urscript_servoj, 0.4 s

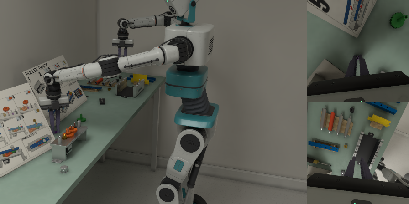R joints 106 50 -109 87 -79 84 -68, 514 -310 184, 0 0 -100, -98 -22 0, 20. L joints 78 41 -97 50 93 -73 -40, 577 406 15, 0 0 -100, -76 -65 0, 11. Torso joints 390. Base. Camera -265 1754 719, 25 -91 -33, -96 -28 4
servoj([1.8575, 0.8676, -1.9024, 1.5172, -1.3786, 1.4705, -1.1794]) # right
rq_move(215) # right
servoj([1.3606, 0.7192, -1.6876, 0.8711, 1.6149, -1.2759, -0.7022]) # left
rq_move(232) # left
set_torso([0.390])
set_base([0.000, 0.000, 0.0000])

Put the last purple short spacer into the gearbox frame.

servoj([1.8577, 0.8686, -1.9024, 1.5186, -1.3788, 1.4702, -1.1789]) # right
servoj([1.3905, 0.7371, -1.6971, 0.9038, 1.6198, -1.2960, -0.6884]) # left
rq_move(254) # left
set_base([0.000, 0.000, -0.0005])
